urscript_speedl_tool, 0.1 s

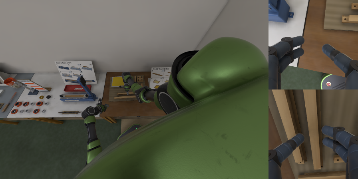R -75 948 470, 0 100 0, -6 0 100, 31, tips 0 -24 145, 12 23 147, -12 24 146. L -307 848 279, -21 82 53, 98 19 9, 31, tips 0 24 146, 12 -24 147, -12 -24 147. Base. Head -37 62. Camera 1812, 0 88 47, 100 0 0

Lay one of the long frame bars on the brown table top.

speedl(in_tool([0.000, 0.000, 0.000, 0.00, 0.00, 0.00]), a=5) # right
rq_move(193) # right
set_thumb([0.000, 0.000, 0.000]) # right
set_index([0.000, 0.000, 0.000]) # right
set_middle([0.000, 0.000, 0.000]) # right
speedl(in_tool([0.000, 0.000, 0.000, 0.00, 0.00, 0.00]), a=5) # left
rq_move(193) # left
set_thumb([0.000, 0.000, 0.000]) # left
set_index([0.000, 0.000, 0.000]) # left
set_middle([0.000, 0.000, 0.000]) # left
set_base([0.000, 0.000, 0.00])
set_head([0.00, 0.00])
